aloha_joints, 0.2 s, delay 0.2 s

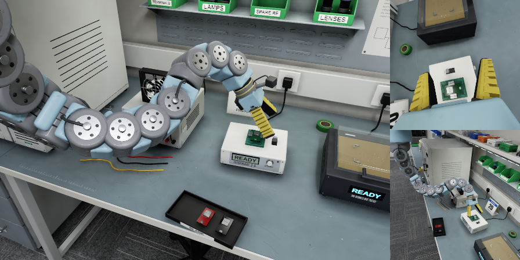R joints -88 10 31 22 -160 35 65, 554 488 154, 63 7 -77, 11 -99 0, 92. Torso joints 278. Base. Camera 618 -290 672, -31 75 -58, 93 37 0
[-1.541, 0.170, 0.537, 0.388, -2.791, 0.619, 1.128, 1.00, 0.278, 0.000, 0.000, 0.000]

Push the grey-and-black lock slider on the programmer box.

[-1.622, 0.178, 0.531, 0.332, -2.847, 0.570, 1.099, 0.66, 0.278, 0.000, 0.000, 0.000]
